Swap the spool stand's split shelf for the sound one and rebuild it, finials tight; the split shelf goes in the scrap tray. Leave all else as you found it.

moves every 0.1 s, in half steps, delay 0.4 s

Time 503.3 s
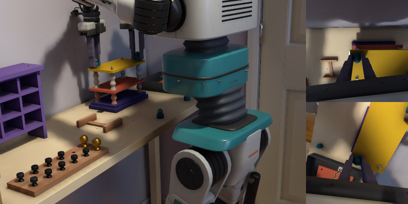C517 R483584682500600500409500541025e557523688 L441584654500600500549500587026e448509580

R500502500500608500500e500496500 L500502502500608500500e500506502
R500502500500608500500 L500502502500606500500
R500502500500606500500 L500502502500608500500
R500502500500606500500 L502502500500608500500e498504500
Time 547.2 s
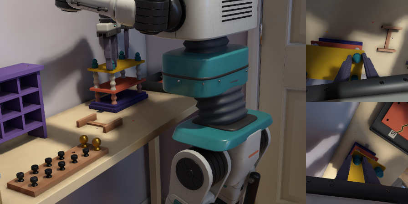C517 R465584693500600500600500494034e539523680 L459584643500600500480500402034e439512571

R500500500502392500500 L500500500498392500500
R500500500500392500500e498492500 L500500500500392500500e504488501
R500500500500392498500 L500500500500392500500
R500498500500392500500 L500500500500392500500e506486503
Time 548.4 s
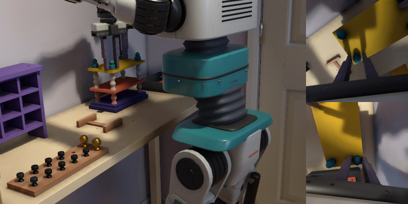C517 R465585693500600500424500566034e539523680 L459585643500600500576500565034e441505571

R500500500500392500500 L500500500500392500500
R500500500500392500500 L502500500500392500500
R500500500500392500500e502494500 L500500500500392500500e512480502
R500500500500400500500 L500500500500400500500
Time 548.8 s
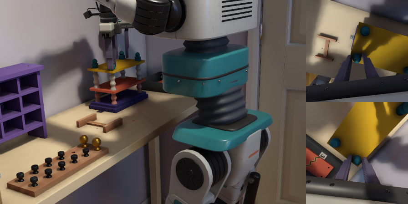C517 R465584693500600500401500489034e539523680 L459584643500600500503500600034e443501572

R500498500500438500500 L500498500500440500500
L500500500500480500500
hold
R500500500500500500467 L500500500500500500466
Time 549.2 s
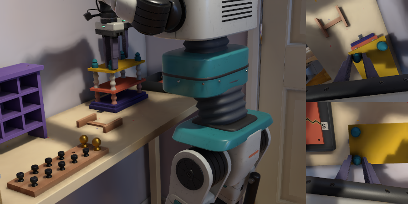C517 R465585693500600500441500419034e539522680 L459585643500600500428500569034e445498572

hold
L500500500
hold
hold
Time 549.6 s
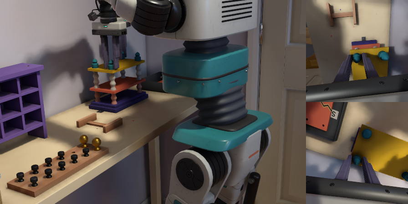C517 R465584693500600500465500406034e538522680 L459584643500600500412500547034e446496572

hold
R500500500500508502500 L500500500500508500500
R500500500500546502500 L500500500500546500500
R500500500500586500500 L500500500500588500500e490512497
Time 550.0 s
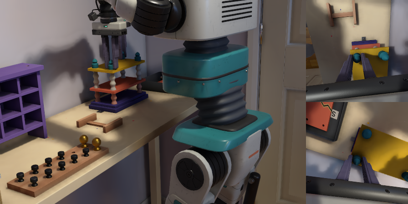C517 R465584693500600500465501406026e539522680 L459584643500600500412500547026e446496572

R500500500500604500500 L500500500500604500500
R500500500500608500500 L500500500500606500500e490516497
R500500500500608500500e500496500 L500500500500608500500e496508499
R500500500500608500500 L500500500500608500500
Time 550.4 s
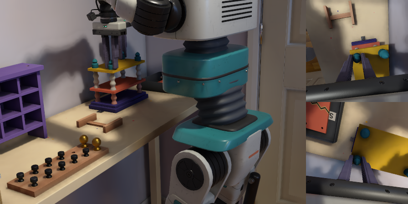C517 R465584693500600500451500413026e539522680 L459584643500600500420500560026e445497572

R500500500500608500500 L500500500500608500500
R500500500500608500500 L500500500500608500500
R500500500500608502500e502498500 L500500500500608500500e492516497
R500500500500608502500 L500500500500608500500
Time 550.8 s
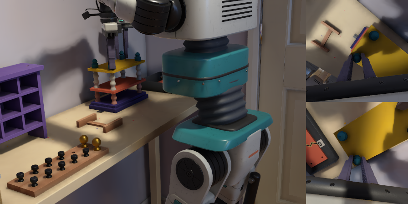C517 R465584693500600500403500475026e539522680 L459584643500600500489500599026e443500572

R500500500500608500500 L500500500500608500500e496512499
R500500500500608500500 L500500500500608500500
R500500500500608500500e500500502 L500500500500608500500
R500500500500608500500 L500500500500606500500
